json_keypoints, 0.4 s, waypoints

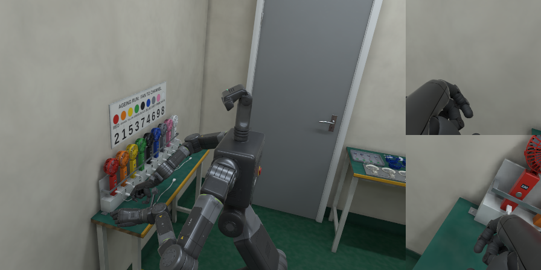R 451 63 108, 0 27 -96, 100 -1 0, 12, tips 18 28 107, 17 66 108, 6 44 74, -10 40 66, -22 39 59. L 442 250 161, 67 -34 -67, -67 -66 -34, 12, tips 18 -28 107, 17 -66 108, 6 -44 74, -10 -40 66, -22 -39 60. Base. Camera -201 1169 1023, 28 -88 -38, -94 -32 7
{"right": {"points": [450.7, 30.5, 223.4, 434.8, 63.6, 108.1, 466.8, 63.2, 108.0], "thumb": [17.5, 27.9, 106.7], "index": [17.3, 66.1, 107.6], "middle": [6.5, 43.6, 74.4], "ring": [-10.1, 40.1, 65.7], "little": [-21.6, 39.0, 59.4]}, "left": {"points": [362.2, 290.0, 240.5, 431.4, 239.2, 155.2, 453.0, 260.5, 166.1], "thumb": [17.5, -27.7, 106.5], "index": [17.4, -66.3, 107.6], "middle": [5.8, -43.5, 74.1], "ring": [-10.2, -40.2, 66.1], "little": [-21.6, -39.1, 60.0]}, "base": [0.0, 0.0, 0.000]}

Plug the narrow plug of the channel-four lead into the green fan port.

{"right": {"points": [450.1, 25.6, 202.1, 436.9, 58.6, 86.7, 464.1, 58.0, 86.6], "thumb": [17.6, 30.2, 105.5], "index": [17.4, 64.8, 106.4], "middle": [5.5, 43.6, 74.4], "ring": [-10.1, 40.1, 66.7], "little": [-20.6, 39.0, 59.5]}, "left": {"points": [362.1, 290.7, 240.3, 431.4, 239.8, 155.0, 453.0, 261.1, 166.0], "thumb": [17.5, -27.4, 106.8], "index": [17.3, -66.2, 107.6], "middle": [5.7, -43.6, 74.1], "ring": [-10.2, -40.4, 65.6], "little": [-21.3, -39.0, 59.4]}, "base": [0.0, -0.1, 0.000]}
